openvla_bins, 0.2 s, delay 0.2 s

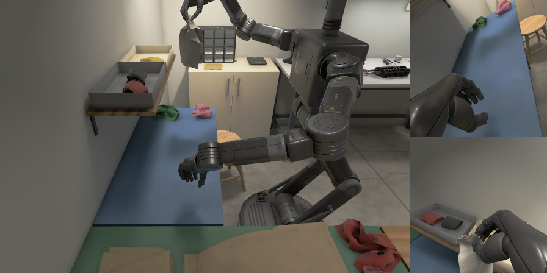R -64 -515 1109, -21 98 -1, -95 -20 -25, 1, tips 17 43 121, 21 59 125, 4 59 124, -13 55 122, -27 58 110. L -29 157 904, -2 81 58, 51 51 -69, 25, tips 15 -27 124, 21 -66 126, 4 -67 125, -13 -67 122, -27 -69 109. Base. Camera 1538, 0 -84 -55

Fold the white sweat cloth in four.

117 110 127 128 126 132 0 128 128 128 128 128 128 128 128 128 128 128 128 128 128 128 128 128 128 128 128 128 66 128 128 128 128 128 128 128 128 128 128 128 128 128 128 128 128 128 128
